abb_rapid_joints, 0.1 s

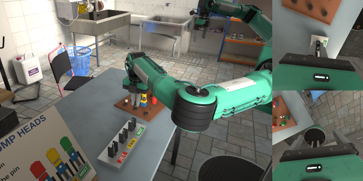R joints 113 39 -90 101 -70 100 -116, 549 -171 317, 0 0 -100, 0 -100 0, 110. L joints 106 76 -106 105 94 -88 -45, 521 471 138, 0 -1 -100, -96 -28 0, 14. Torso joints 550. Camera 30 1045 642, 56 -66 -50, -75 -66 3
T_ROB_R: MoveAbsJ [112.9,39.4,-90.3,101.2,-69.8,100.2,-116.4], vmax, fine, tool0;
T_ROB_R: g_MoveTo 110.0;
T_ROB_L: MoveAbsJ [106.4,75.9,-106.5,105.4,94.0,-87.8,-45.0], vmax, fine, tool0;
T_ROB_L: g_MoveTo 13.8;
Set_torso [550.0];

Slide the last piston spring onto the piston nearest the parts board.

T_ROB_R: MoveAbsJ [112.8,39.4,-90.4,101.2,-69.8,100.2,-116.4], vmax, fine, tool0;
T_ROB_L: MoveAbsJ [106.9,80.8,-106.3,105.1,93.0,-89.5,-49.8], vmax, fine, tool0;
T_ROB_L: g_MoveTo 10.6;
